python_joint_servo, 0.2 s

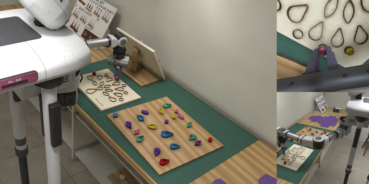R joints -71 88 89 81 92 90 128, 753 301 846, 0 0 -100, -67 74 0, 18. Torso joints 599. Base. Camera -296 -977 1843, 58 60 -55, 77 -63 11
arm.servo_j([-1.235, 1.541, 1.562, 1.408, 1.602, 1.572, 2.231])
arm.gripper.move(0.018)
torso.move(0.599)
base.move(0.000, 0.000, 0.000)

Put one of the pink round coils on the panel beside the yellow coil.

arm.servo_j([-1.234, 1.532, 1.570, 1.406, 1.610, 1.562, 2.231])
arm.gripper.move(0.014)
